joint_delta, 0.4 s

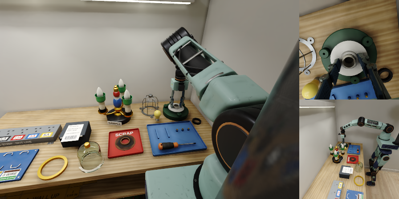R joints -7 75 -39 56 45 61 -30, 675 -115 70, 0 0 -100, 1 -100 0, 51. Torso joints 454. Base. Camera -87 187 580, 85 -13 -51, -14 -99 2

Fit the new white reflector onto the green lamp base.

R502510504495501493502495 B500500500
